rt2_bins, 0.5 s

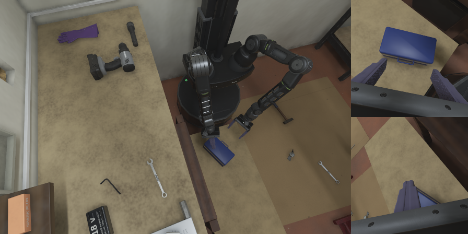R 552 -216 537, 60 10 -79, -30 -89 -34, 0. L 473 1 435, 20 -41 -89, -90 -44 0, 98. Camera 786 -540 1776, -38 10 -92, 28 96 -1

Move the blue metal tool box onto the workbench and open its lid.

0 128 128 91 128 128 128 255 128 128 91 128 128 128 28
